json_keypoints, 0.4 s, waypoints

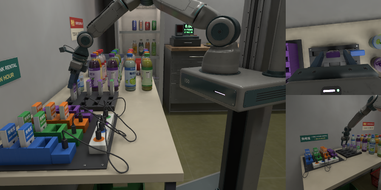R 617 -376 96, 32 -13 -94, -37 -93 0, 64. Base. Camera 707 685 357, -38 -87 -30, -92 40 0
{"arm": {"points": [578.7, -360.4, 209.0, 633.3, -336.4, 96.6, 601.6, -414.7, 96.3]}, "base": [0.0, 0.0, 0.000]}

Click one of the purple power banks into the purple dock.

{"arm": {"points": [578.3, -359.4, 189.4, 633.1, -335.5, 77.1, 601.5, -413.9, 76.9]}, "base": [0.1, 0.0, 0.000]}
